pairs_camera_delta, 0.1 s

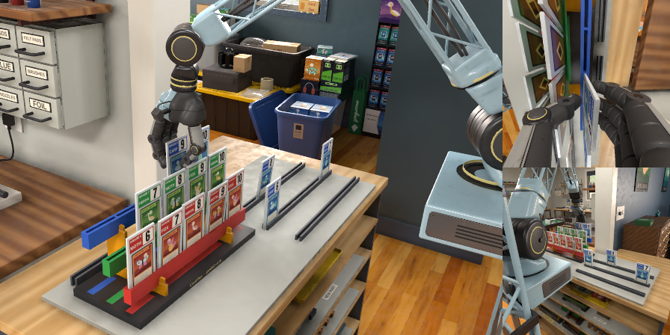R -176 -23 1268, -12 89 44, -84 -33 44, 14, tips 0 -20 176, 30 18 178, 0 17 178, -30 18 178. Base. Camera 743, 5 -91 -40

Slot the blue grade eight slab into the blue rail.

position x=+1 y=+1 z=-1 grip=+1 thumb thumb_x=+0 thumb_y=+0 thumb_z=+0 index index_x=+0 index_y=+1 index_z=+0 middle middle_x=+0 middle_y=+0 middle_z=+0 ring ring_x=+0 ring_y=+0 ring_z=+0 | base forward=+0 left=+0 turn_left=+0.0
